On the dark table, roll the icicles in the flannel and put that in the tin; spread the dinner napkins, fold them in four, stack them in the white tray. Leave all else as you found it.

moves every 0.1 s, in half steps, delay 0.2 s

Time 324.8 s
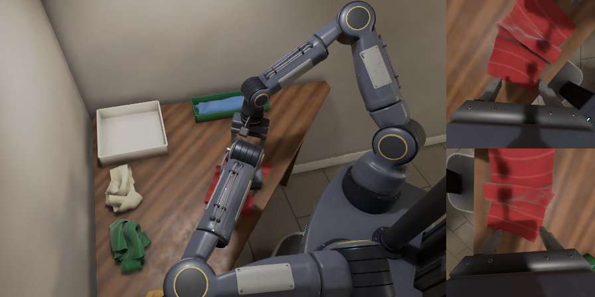C552 R527706413498600492404500526080e590608446 L518706370499599515600501500080e492653288

R519514501502532499500 L486514496496526500500
R518512499502530499500 L486512496496524500500
R513508499502522499500 L491508496498518501500
R509506500500516500500 L495506498498512501500
R507502501
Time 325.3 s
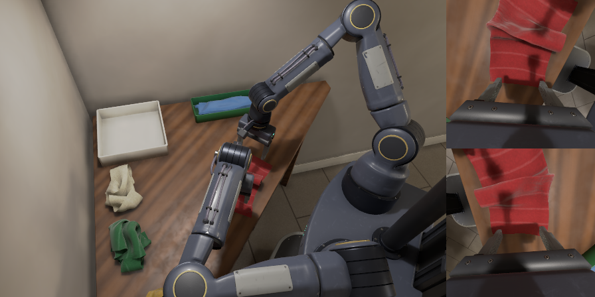C552 R532710413496600494417500556080e591605443 L513710369503599510597500474080e492656287

L500500500500502500500
R502498499
hold
L502500499
R502508499 L502508499
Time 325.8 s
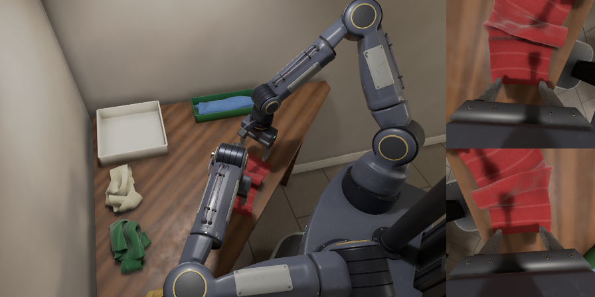C552 R533711414496600494420500560080e592604443 L512711369504599510595500470080e492656288

R502516499 L502516499
R502522499 L502520499
R502524499e489508504 L502522499e500520500
R502524499e484514504 L502524499
R502522499e487516505 L502522499
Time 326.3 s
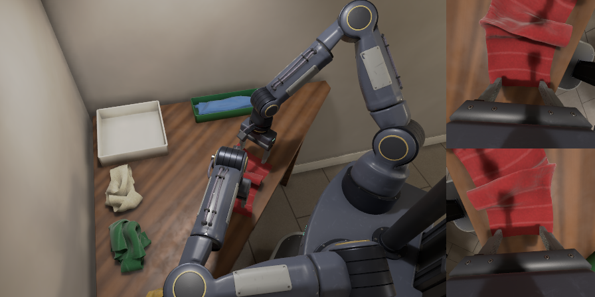C552 R533715413496600494420500560080e590606444 L512714369503599510595500470080e492657287

R500522500e487514505 L502520499
R503518501e488512502 L502518499
R503508501e494506501 L502510499
R502502499e498504501
Re498504501
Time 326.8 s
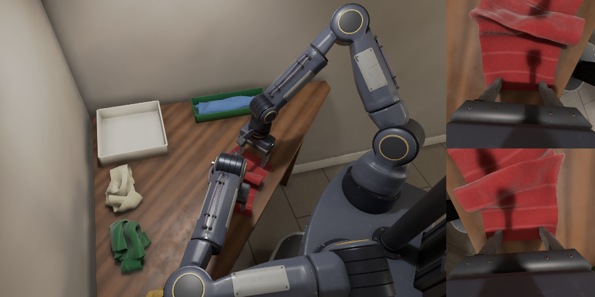C552 R533720414496600494420500560080e586609445 L512720369503599510595500470080e492662287

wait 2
R506502506500498500500 L496502493500504500500
R511502512500494500500 L492502486500510500500
R514502517500490500500 L489502481500514500500
R515502519500490500500 L487502480500514500500
R516502521500490500500 L486502478500516500500
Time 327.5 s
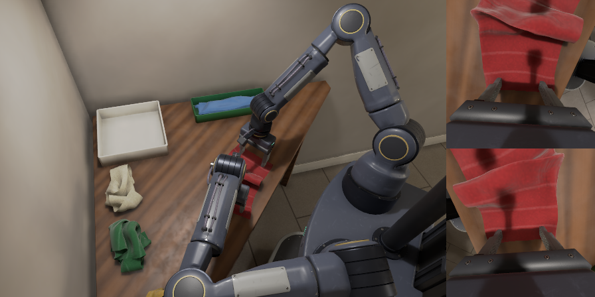C552 R534720415496600494418500558080e588609446 L511720367503599510594500465080e492661285

R516502521500490500500 L487502480500516500500
R515502519502490499500 L487502482500514500500
R513502515502492499500 L488502484500510500500e505508484
R510502510 L493502488498506501500
hold
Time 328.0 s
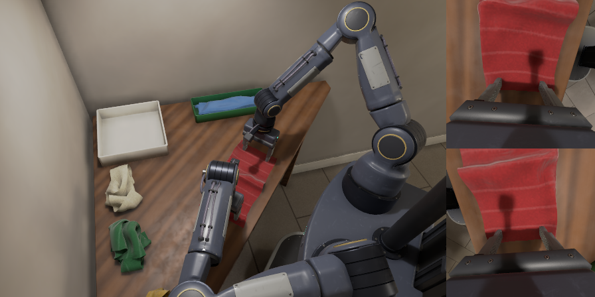C552 R537720420496600494413500550080e592609448 L507720363505599510588500452080e493661279

hold
L502502499500500500500
L502500499
L504490503
L508482509
R503502501 L514486522
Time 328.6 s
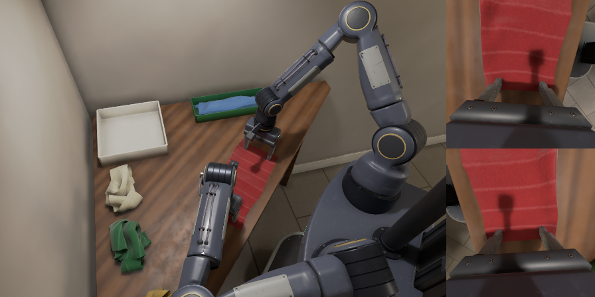C552 R538720421497600494413500549080e593609448 L507720362505599509587500451080e493661279

L517498530
L513510523
L508514509
L504510503
Le500510500
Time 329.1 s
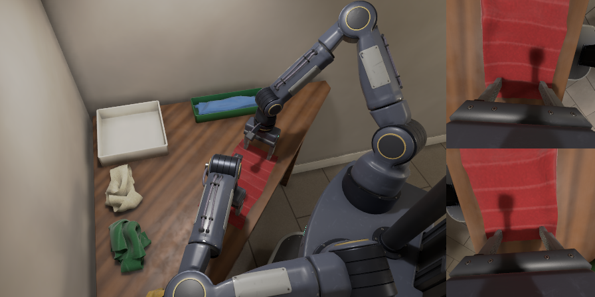C552 R538720421497600494413500549080e593609448 L510720367505599509587500451080e492660285

hold
hold
R491502505500494500500 L502500499500494500500
R480502509500486500500 L503500501500486500500
R470502512500480500500 L503500501500482500500
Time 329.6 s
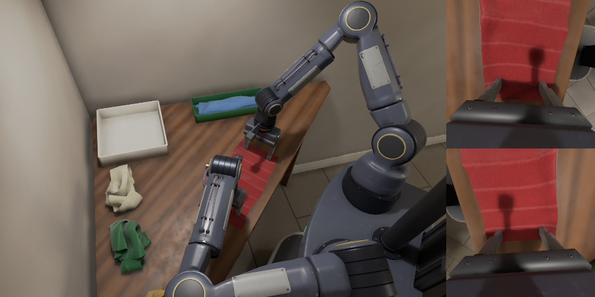C552 R538720421497600494413500549080e593609448 L510720367505599509587500452080e492661285

R462502514500476500500 L503500501500478500500
R459502514499474503500 L505500502500474500500e500508504
R458502512499474503500 L505500502500474500500
R457502513500474500500 L507500501500474500500
R456502511500474500500 L507500501500476500500
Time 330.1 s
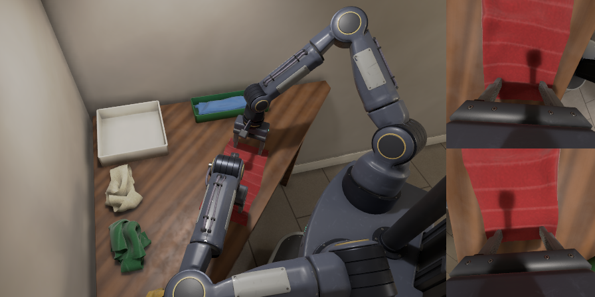C552 R527720425498600493404500528080e588616451 L511720368503599510596500473080e492662286

R457502508501474502500e475536505 L510500501500476500500
R457502506501474502500 L511500503500474500500
R457500506500474500500 L511500503500474500500
R457502506500474500500 L513500502500476500500
R460502502501474502500 L514500504500476500500e499508510
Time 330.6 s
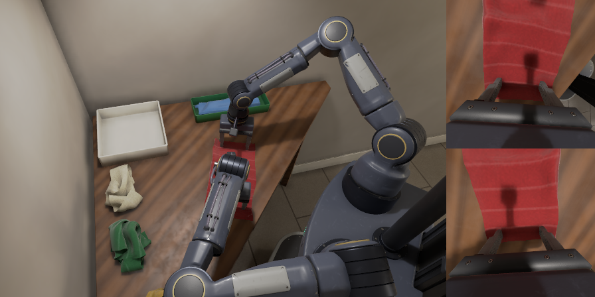C552 R515720428500600493400500504080e581624451 L513720368500599510600500497080e492661287

R461502499501474502500 L515500506500474500500
R464502497500474500500 L516500505500474500500
R465502495498474501500 L516500505500476500500
R464502493498474501500 L516500505500476500500
R466502492500474500500 L517500506500474500500
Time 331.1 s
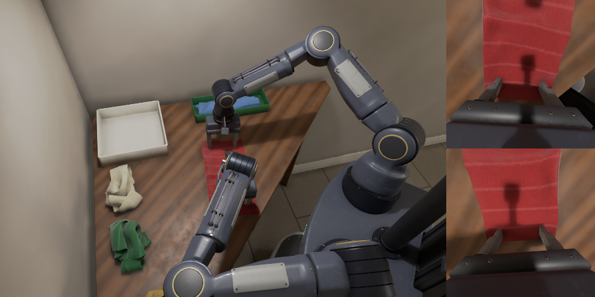C552 R504720428501600493402500480080e574630449 L517720370498599510598500520080e491661290

R466502489501474502500 L517500506500474500500e499508519
R468502488501474502500 L518500508500476500500e498512517
R471502484500474500500 L518500508501476502500
R472502483498474501500 L518500508500474500500
R474502482498474501500 L519500510500476500500
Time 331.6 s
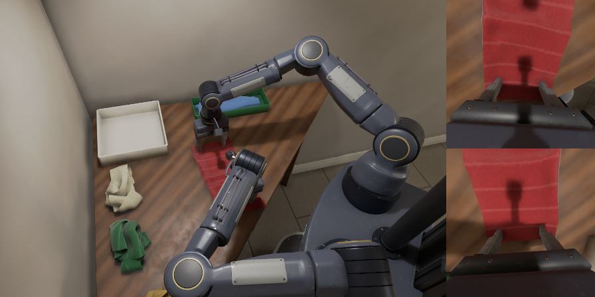C552 R496720426503600494409500459080e567635445 L521720372496599509591500541080e491662294

R476502481500474500500 L519500510500476500500
R477502479500474500500 L519500510500476500500e501508527
R477502476500474500500 L520500512500474500500
R480502477500474500500 L520500512501474502500
R483502473498472501500 L522500511501474502500
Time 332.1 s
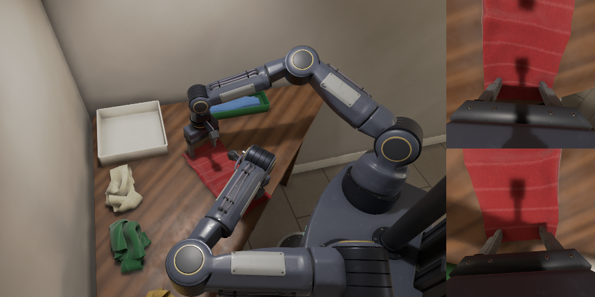C552 R489720421505600494421500439080e561639439 L526720374494599508579500562080e491662301

R486502471498472501500 L523500512500476500500
R489502472500474500500 L523500512500476500500e504508532
R492502473500474500500 L522500511500474500500e505514529
R495502471500474500500 L523500508500476500500e504506528
R499502470500478500500 L524500505500480500500e506504527
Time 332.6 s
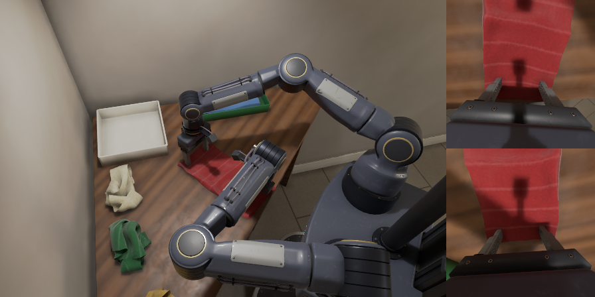C552 R484720414506600496439500421080e556641433 L532720378492599506561500579080e492663309

R507502471498484501500 L528500500500484500500
R517502472498490501500 L531502494
R525502479e509498511 L530500488
R518502487e508502509 L520500491
Re502504503
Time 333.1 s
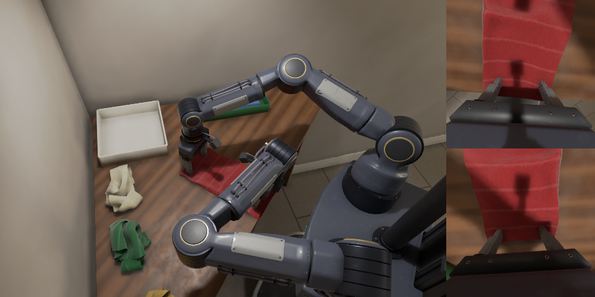C552 R486720407506600496451500413080e554641431 L538720378491599505549500587080e493664316

hold
L502500499500500500500
hold
R503502498
R509502495 L507502496497500495500
R513502490 L512502493495500491500
R515502489 L514502492495500491500
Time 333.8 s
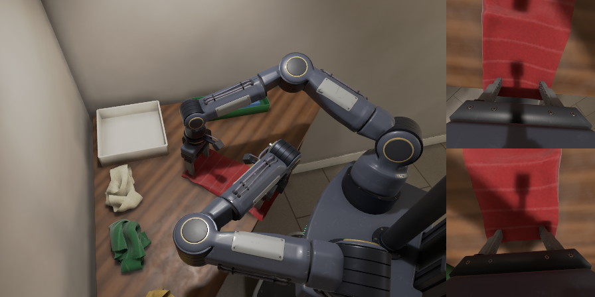C552 R487720407506600497451500413080e555640432 L540720377491599505549500587080e493664317

R514502488 L512502493495500491500
R509502492 L509500495
hold
L502500499499500498500
hold
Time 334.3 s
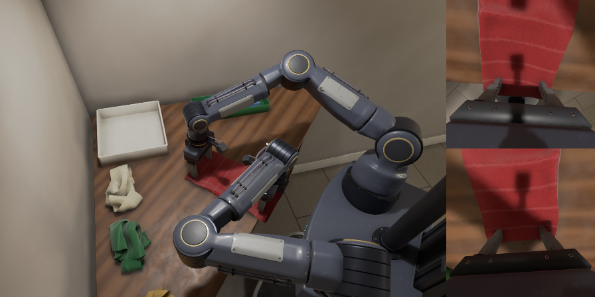C552 R490720404506600497451500413080e556639433 L543720376498600501549500587080e493665316

L502500499
hold
hold
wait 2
R504488500 L502488499
R504476500 L500476500
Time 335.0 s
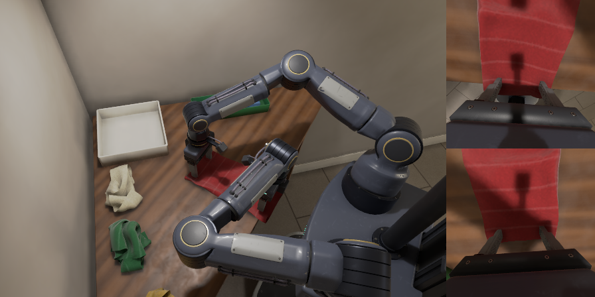C552 R490720404506600497451500413080e556639433 L543720376499600501549500587080e493666316

R504470503 L500470500
R504472503500500500500 L500472500e502490503
R503484501 L502484499
hold
R502498499
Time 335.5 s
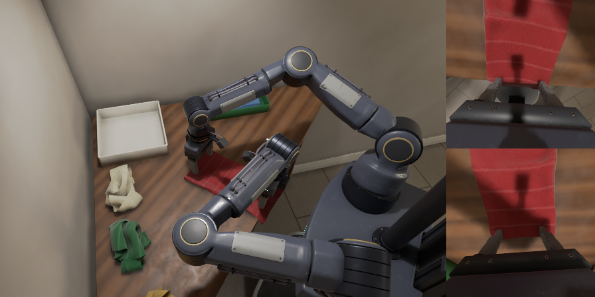C552 R490715405506600496451500413080e558636434 L543715376499600501549500587080e493662316

hold
hold
hold
R506498503498506501496 L496498497502506503496
R514494504499512503500 L491494496503514505500
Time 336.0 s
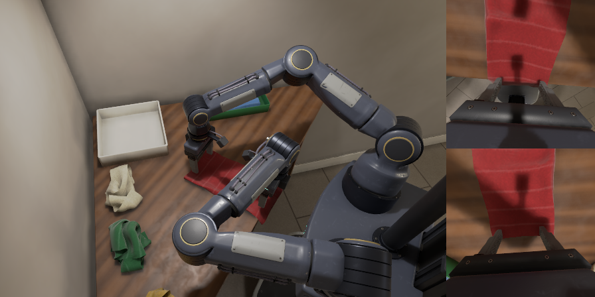C552 R490714405506600496451500413080e558635434 L543714376499600501549500587080e493662316

R521490504497518504500 L484490493504522507500
R526488506496522505500e527490528 L479488491508528509500
R529488511496526505496 L479488491509530509496
R531486510496526505500 L478488489508532509500
R530486508494528506496 L475486489509534511496e498498460
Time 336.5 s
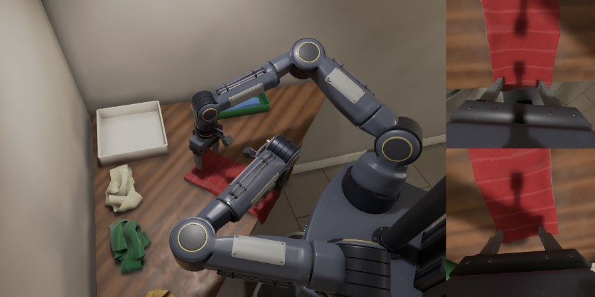C552 R495713406502600493439496421072e562632438 L538712374493600506564499577072e492660312

R530488508493526504500 L476488490509532511500
R530488508495526503496 L478490489508532509496
R530486508496528505500 L478488489509532509500
R530486508496526505496 L476486490510532510496
R530488508496526505500 L478486489509532511500e501502449
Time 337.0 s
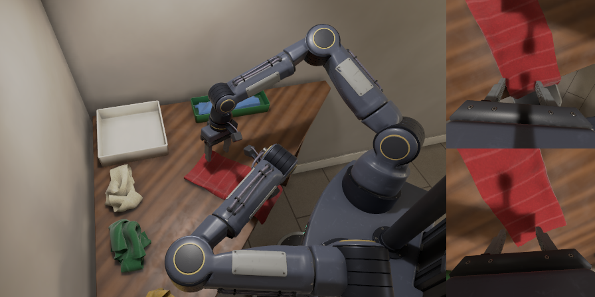C552 R503709409495599489421489440064e572626445 L532709371488598517585501553064e491658301

R530488508496526505496 L478488489508532509496
R529488507496526505500 L479490491508532509500
R529488502496528505496 L481490495509532511496
R529492498496526505500 L485492494509530511500
R528492496497524511496e516488500 L489494497504528516496e504502475
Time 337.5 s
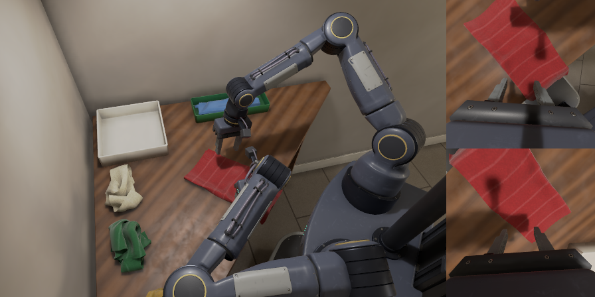C552 R511706411487598487409483463052e583618449 L525706369486595529597507525052e492658287

R526494493499522519500e538468499 L493496499501524522500e501494497
R525496491502520524496 L496496500500520528496
R525496488502518524500 L497496499498518529500
R522498483503518526496 L496498500498518529496
R521500481505518525500 L497500502498518529500
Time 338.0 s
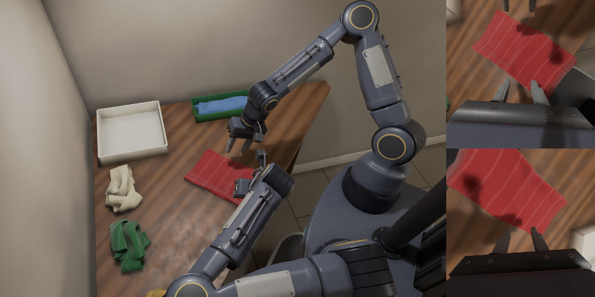C552 R518705409467594491407466485044e594606447 L522705368474590536596528500044e492654284

R522500478504518523500e502462462 L498498501498518529500e498488524
R525500479501518522500e500484484 L499498503498518529500
R525502479501518522500e495508507 L502500503498518529500
R523502480503520526500 L500500504499518531500
R521500479503520526497 L500500504498518529497
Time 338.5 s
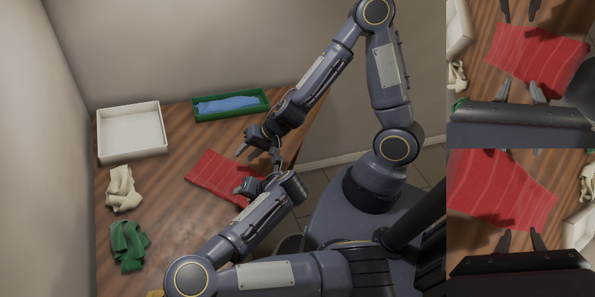C552 R524705404447585501415447499040e595599440 L521705369457581541583553483040e492650291

R520498478501520527500 L499500503498518529500
R520498478502520529497 L501500502499520531500
R522498478504520528500 L502500503499520531500
R521498479505518525500 L502500503498518529500
R519500480504518523500 L501500502497516527500e500506528
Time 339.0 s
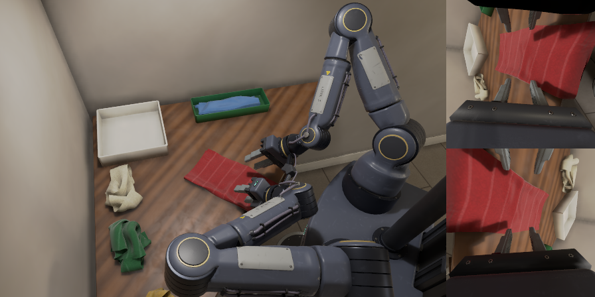C552 R530706398430571513430429510037e588610446 L521705370445568548563572470040e491648297

R516500484502516520500 L501500502498512522500
R512500489501510513500 L501500502499510514500
R507498496501504506500 L501500502499506507500
hold
hold
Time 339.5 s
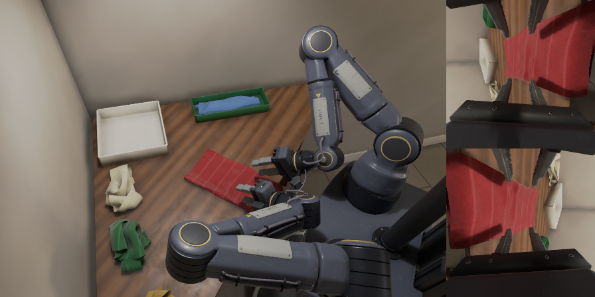C552 R534706394422558524445418517037e569625442 L521706371439558554543582462037e492648304

hold
B492500500
R502500499 B478500500
B463500500
B453500500
B450500500
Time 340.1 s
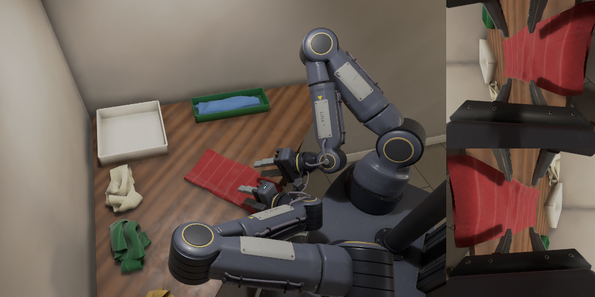C552 R539706391422558524445418517037e576625437 L526706368439558554543582462037e499648300

B453500500
B464500500
B480500500
hold
hold
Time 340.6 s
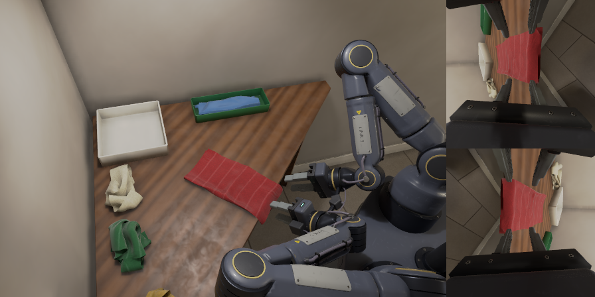C552 R559705380422557524445418517037e594625427 L547705357439557554543582462037e517648290

hold
hold
hold
R497514499500500500515 L500514500500500500515
R494530501 L495530503
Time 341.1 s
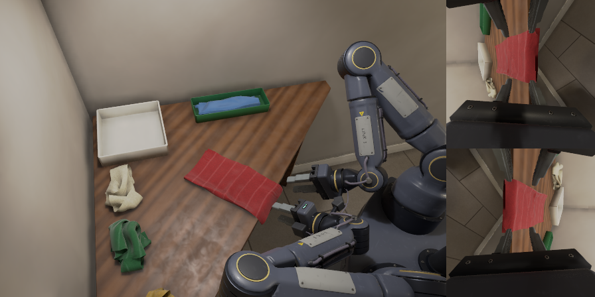C552 R560706380422557524445418517037e595625427 L547706357439558554543582462037e518648290

R491544500 L491546505
R491552500 L494554506e512464558
R489552501 L494554506e539388623
R488546507501502502500 L488544507e570370649
R484530509 L480526509500498500500e564406606
